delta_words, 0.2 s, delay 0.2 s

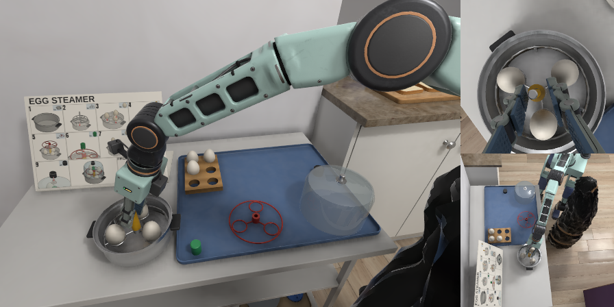R -239 456 397, -37 92 11, 29 0 96, 31. Base. Camera 544, 0 57 82, 100 0 0

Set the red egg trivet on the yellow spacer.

R up 28 tipaway 0 close 1
